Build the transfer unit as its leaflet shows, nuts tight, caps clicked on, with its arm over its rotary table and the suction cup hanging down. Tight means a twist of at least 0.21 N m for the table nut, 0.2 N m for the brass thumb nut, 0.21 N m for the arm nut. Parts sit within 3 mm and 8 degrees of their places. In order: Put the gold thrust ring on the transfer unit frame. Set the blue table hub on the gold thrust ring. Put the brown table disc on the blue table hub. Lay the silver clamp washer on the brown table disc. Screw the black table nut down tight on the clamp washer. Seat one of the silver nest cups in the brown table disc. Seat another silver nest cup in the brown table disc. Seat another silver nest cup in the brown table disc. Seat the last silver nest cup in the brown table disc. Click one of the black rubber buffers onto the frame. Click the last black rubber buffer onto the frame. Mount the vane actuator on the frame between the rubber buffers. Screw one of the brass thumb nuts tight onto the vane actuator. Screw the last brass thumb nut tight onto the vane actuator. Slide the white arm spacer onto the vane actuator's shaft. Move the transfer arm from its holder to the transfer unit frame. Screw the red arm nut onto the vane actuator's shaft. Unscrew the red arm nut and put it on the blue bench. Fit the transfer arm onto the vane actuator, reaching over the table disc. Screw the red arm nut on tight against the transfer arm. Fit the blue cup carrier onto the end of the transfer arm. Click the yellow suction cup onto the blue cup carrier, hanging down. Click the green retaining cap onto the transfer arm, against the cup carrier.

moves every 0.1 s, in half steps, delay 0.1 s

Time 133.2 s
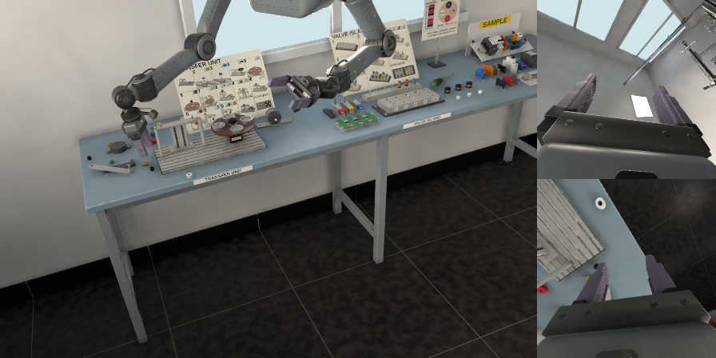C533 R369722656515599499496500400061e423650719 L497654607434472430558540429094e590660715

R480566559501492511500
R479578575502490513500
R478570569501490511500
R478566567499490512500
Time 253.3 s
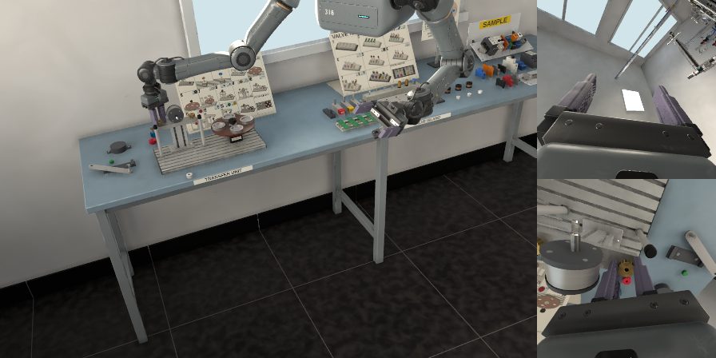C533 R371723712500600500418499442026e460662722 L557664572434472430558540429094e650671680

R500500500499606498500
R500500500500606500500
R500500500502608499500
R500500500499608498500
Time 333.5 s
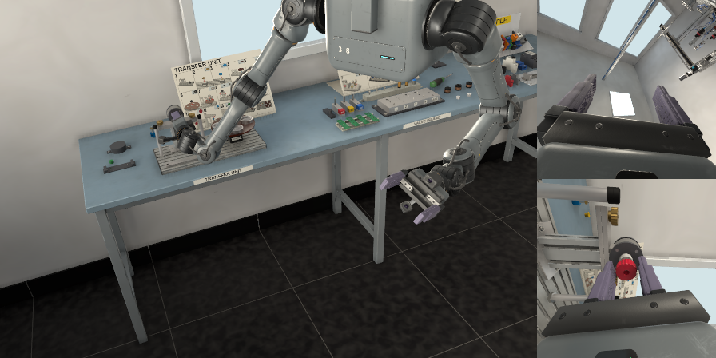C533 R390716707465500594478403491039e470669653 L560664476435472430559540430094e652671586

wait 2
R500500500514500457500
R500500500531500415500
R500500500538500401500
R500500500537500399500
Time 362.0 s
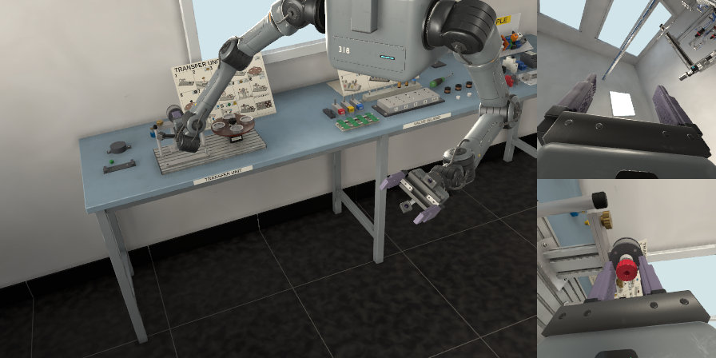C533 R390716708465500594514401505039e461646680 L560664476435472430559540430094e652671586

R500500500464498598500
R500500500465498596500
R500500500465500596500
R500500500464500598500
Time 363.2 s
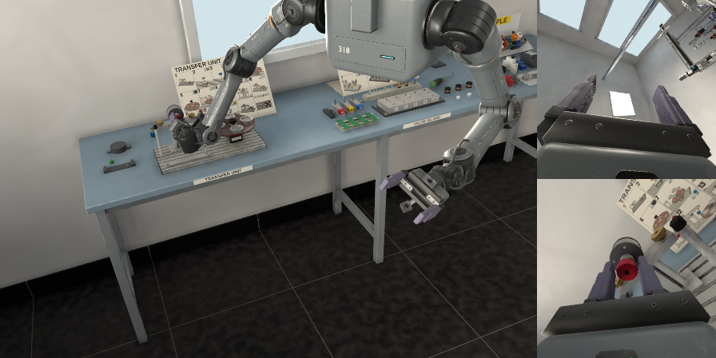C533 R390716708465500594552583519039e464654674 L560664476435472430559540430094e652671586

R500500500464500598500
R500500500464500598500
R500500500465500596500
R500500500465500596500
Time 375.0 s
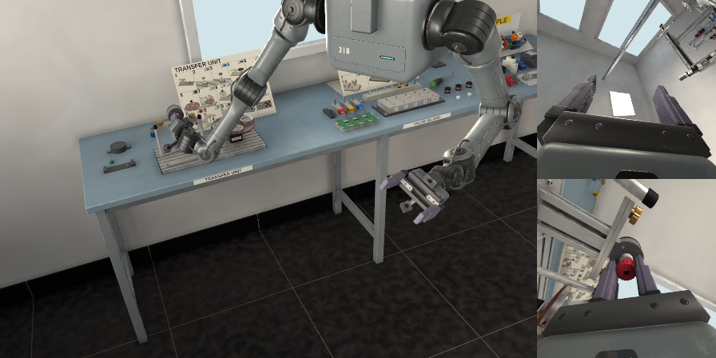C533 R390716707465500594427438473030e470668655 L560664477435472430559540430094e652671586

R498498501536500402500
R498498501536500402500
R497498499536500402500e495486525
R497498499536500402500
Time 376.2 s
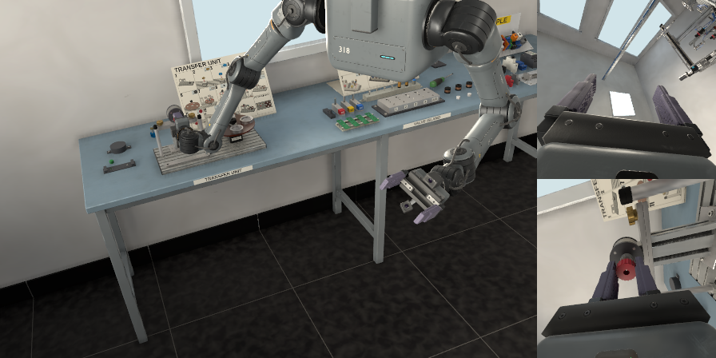C533 R391716707465500594514599506030e465657671 L560664476435472430559540430094e652671586

R497498499536502402500
R497498499536500402500
R497500499536500402500
R497500499536502402500
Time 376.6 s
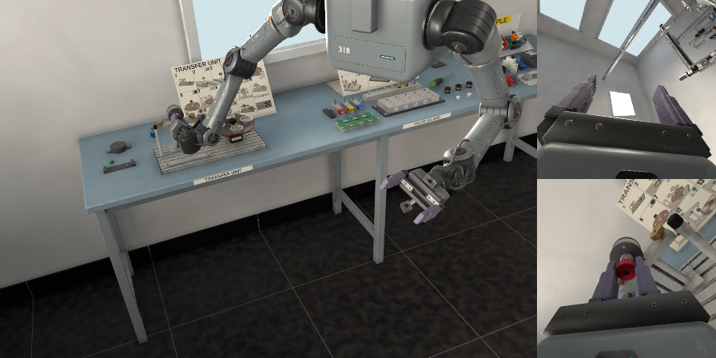C533 R391716707464500593576558529030e462651677 L560664476435472430559540430094e652671586

R497500499536502402500
R497500499536502402500
R497500499536502402500
R498500501536502402500
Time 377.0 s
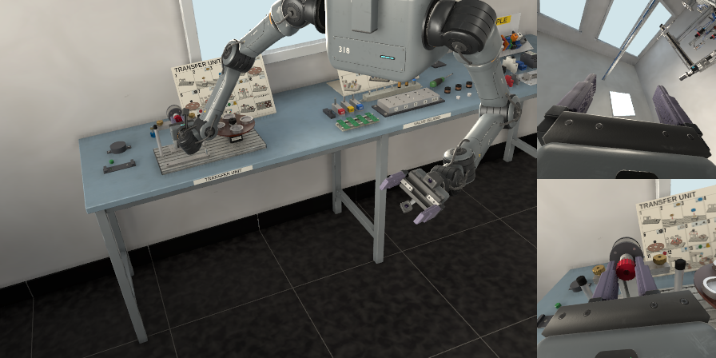C533 R391716707464500593592482535030e462647680 L560664476435472430559540430094e652671586

R498500501536502402500
R498500501536502402500
R497500499536502402500
R497500499536502402500
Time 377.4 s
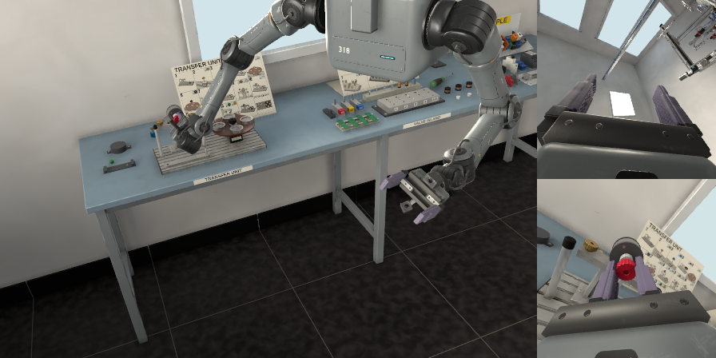C533 R391716707464500593552417520030e461646681 L560664476435472430559540430094e652671586

R498500501536502402500
R498500501536502402500
R498500501536500402500
R498500501536500402500e495504489
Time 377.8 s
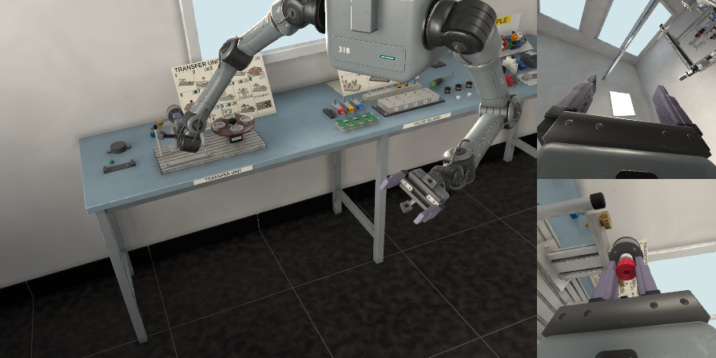C533 R391716707465500594480402492030e460646679 L560664476435472430559540430094e652671586

R498500501536502402500
R498500501535502409510
R498500501521500443509
hold
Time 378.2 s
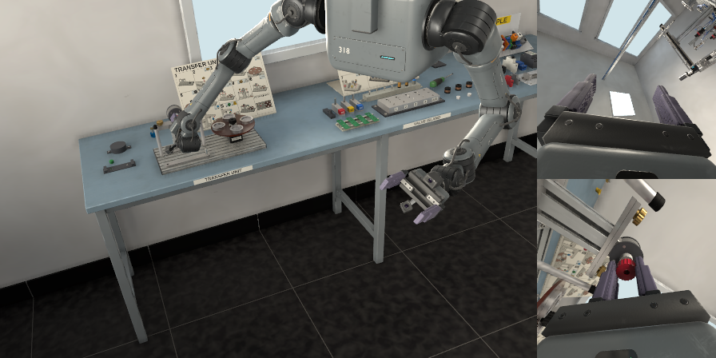C533 R391716707465499593424442471030e459647676 L560664476435472430559540430094e652671586

hold
hold
hold
hold
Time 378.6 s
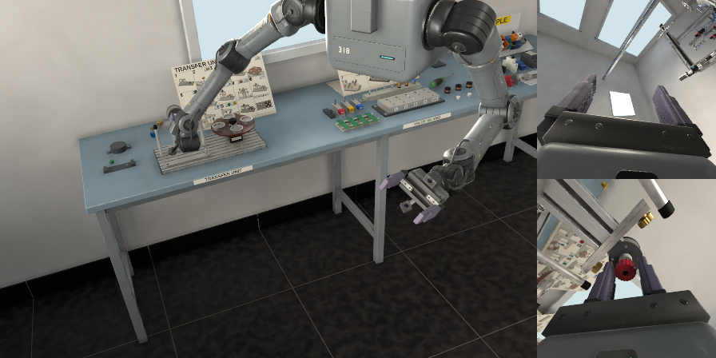C533 R390716707465500594422444471039e459647676 L560664476435472430559540430094e652671586

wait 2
R502500499485500541500
R502500499469500582500
R500500500465500596500
R498500501464500598500
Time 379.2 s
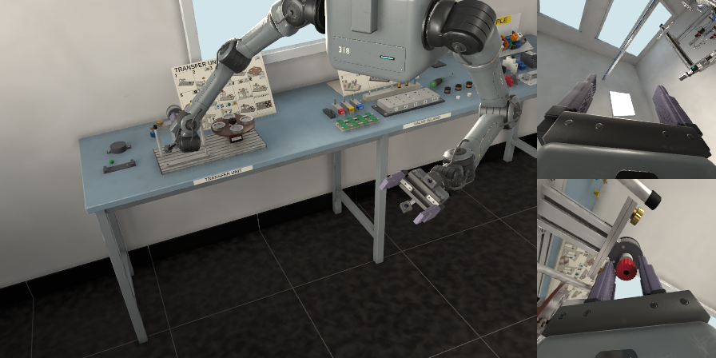C533 R391716707465500594451415482039e460647678 L560664476435472430559540430094e652671586

R500500500464500598500
R500498500464500598500
R500498500464498598500
R500500500464498598500
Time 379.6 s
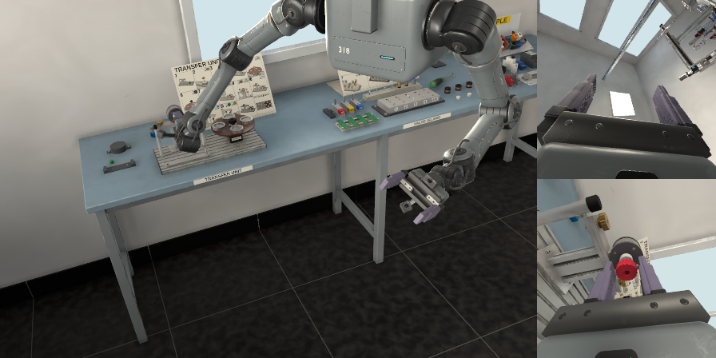C533 R390716707465500594523403509039e461646681 L560664476435472430559540430094e652671586

R500500500463500597500
R500500500463500597500
R500500500466500597500
R500500500466500597500
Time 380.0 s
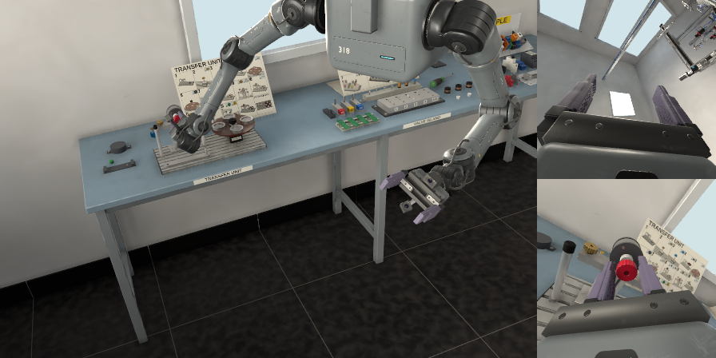C533 R390716707465500594581450531039e462647681 L560664476435472430559540430094e652671586

R499500498464500598500
R500500500464500598500e504516485
R500500500464498598500
R502500499464498598500
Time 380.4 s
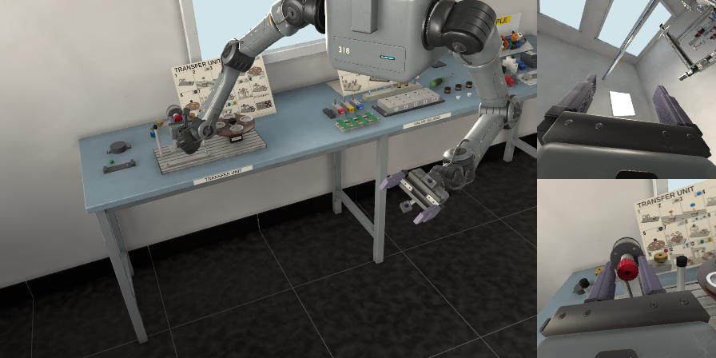C533 R390716707465500594590528533039e462649678 L560664476435472430559540430094e652671586

R500500500465500596500
R498500501465500596500
R500500500464500598500
R502500499464500598500e513532469
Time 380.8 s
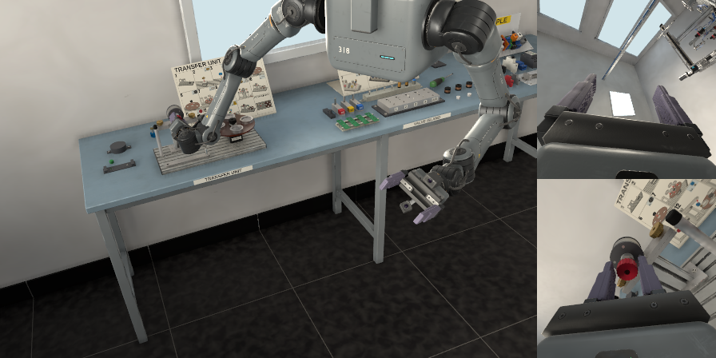C533 R390716707465500594544588517039e463654674 L560664476435472430559540430094e652671586

R500500500464500598500
R499500498463500597500
R500500500466500597500
R500500500466500597500
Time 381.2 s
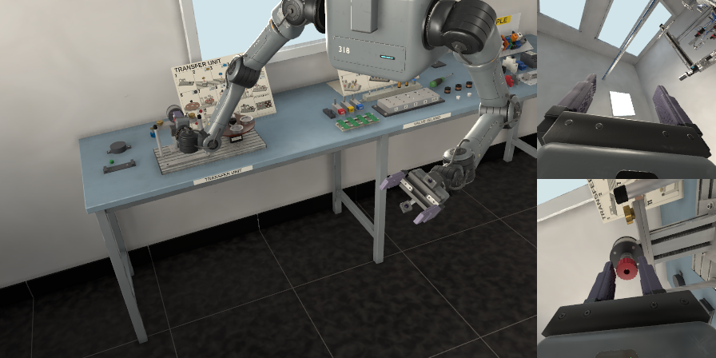C533 R390716707465501594472595489039e467661666 L560664476435472430559540430094e652671586

R502502499464498598500
R500500500464498598500
R500500500463500597500
R499500498463500597500e504510482
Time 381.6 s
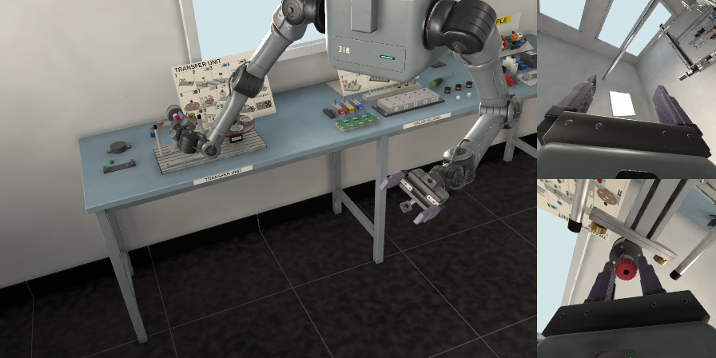C533 R390716707465500594416544468039e469666660 L560664476435472430559540430094e652671586

R502500499466500597500
R500500500464500598500
R500502500464500598500
R500500500464500598500e504506489
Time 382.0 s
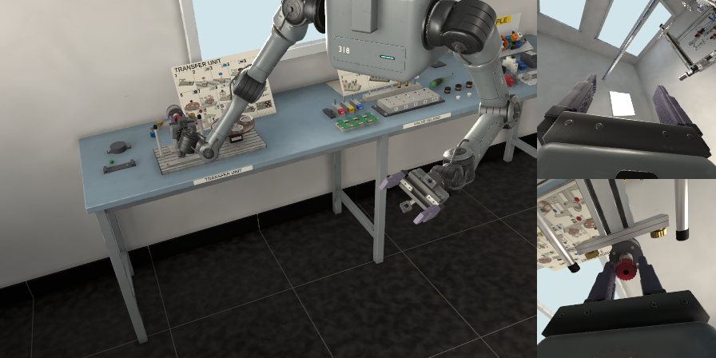C533 R390716707465500594412467467039e470668655 L560664476435472430559540430094e652671586

R502500499464498598500
R501498502467498590500
R500500500478500555500
R499502498492500520500
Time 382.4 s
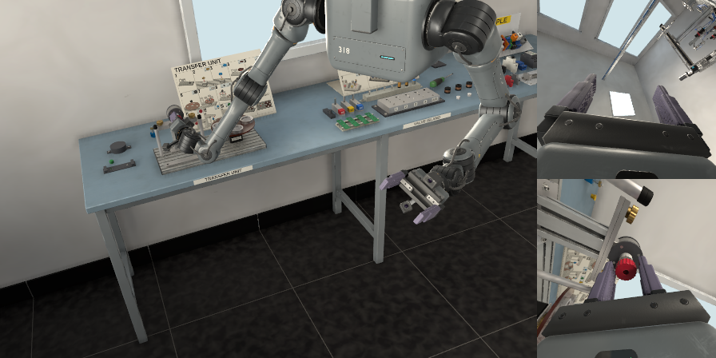C533 R390716707465500594455412483039e471669654 L560664476435472430559540430094e652671586

hold
R500500500502500499461
hold
R500500500500500500500
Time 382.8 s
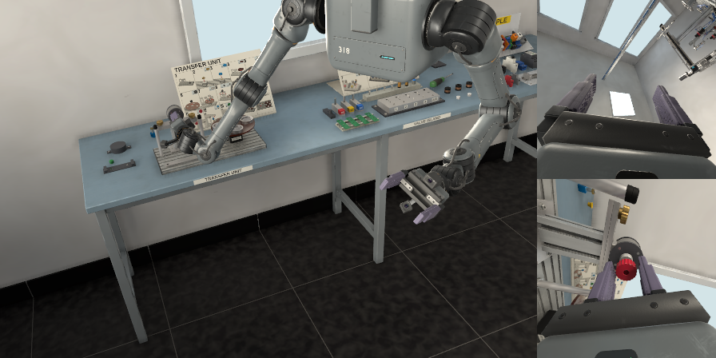C533 R390716707465500594458411484039e470669653 L560664476435472430559540430094e652671586

hold
hold
hold
hold
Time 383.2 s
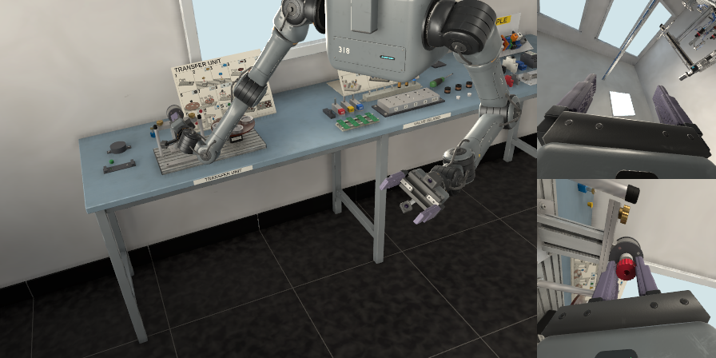C533 R391716707465500594458411484030e471669653 L560664476435472430559540430094e652671586

hold
R500498500515500459500
R499498498531500418500
R499498498536500402500e496492515
R500498500536500402500
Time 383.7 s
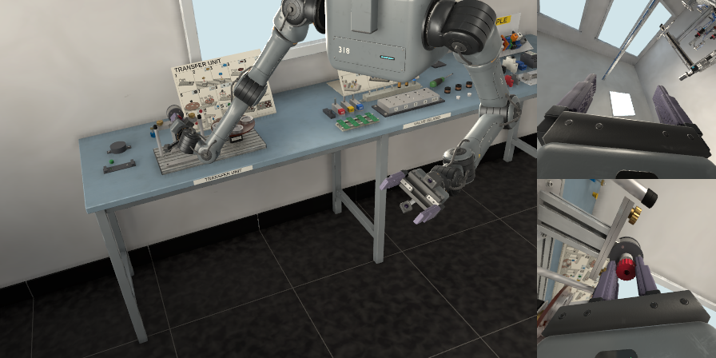C533 R391716707465500594427437472030e470668655 L560664476435472430559540430094e652671586

R500498500536502402500e496492518
R498498501538502401500
R497498499536500402500
R497498499536500402500e493486521
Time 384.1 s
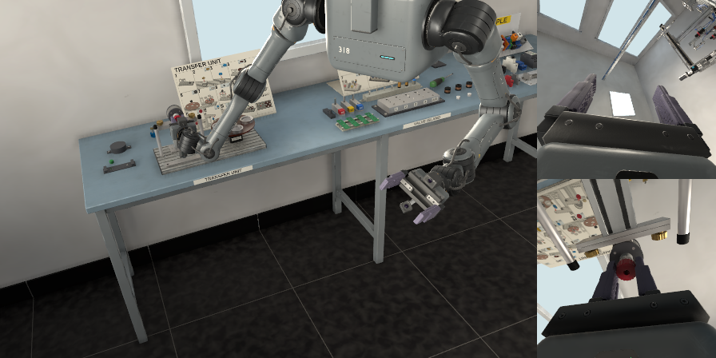C533 R391716707465500594407513465030e470666659 L560664476435472430559540430094e652671586

R497498499537500403500
R497498499537500403500e488482526
R497498499538500401500
R497498499538500401500
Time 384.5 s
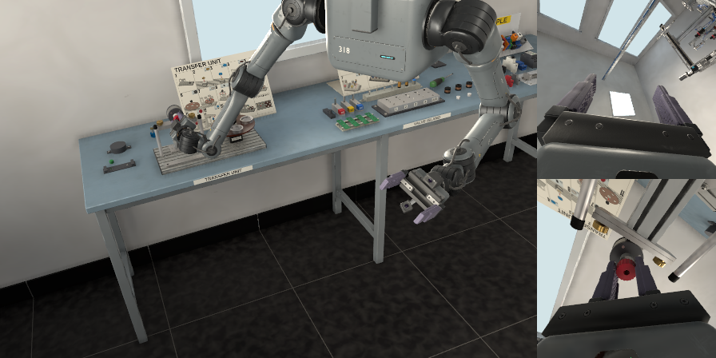C533 R391716707465500594443580478030e468663665 L560664477435472430559540430094e652671586

R497498499536500402500
R497498499537500403500
R497498499537500403500
R497498499536500402500
